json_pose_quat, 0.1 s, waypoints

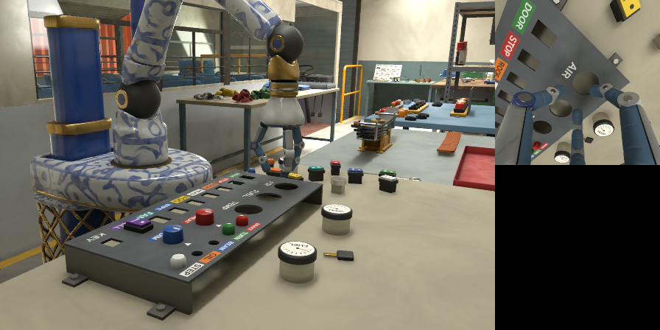R 479 -33 94, 0 -1 -100, 98 18 0, 43, tips 0 -30 147, 25 15 146, -25 15 146. Base. Camera 847 -855 322, -46 85 -24, 88 48 1
{"arm": {"position": [0.479, -0.033, 0.094], "rotation": [0.003, 0.640, 0.768, -0.005], "gripper": 0.043, "thumb": [0.000, -0.030, 0.147], "index": [0.025, 0.015, 0.146], "middle": [-0.025, 0.015, 0.146]}, "base": [0.000, 0.000, 0.000]}

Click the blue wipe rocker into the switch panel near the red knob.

{"arm": {"position": [0.498, 0.027, 0.094], "rotation": [0.004, 0.623, 0.782, -0.005], "index": [0.026, 0.015, 0.146], "middle": [-0.024, 0.014, 0.146]}}
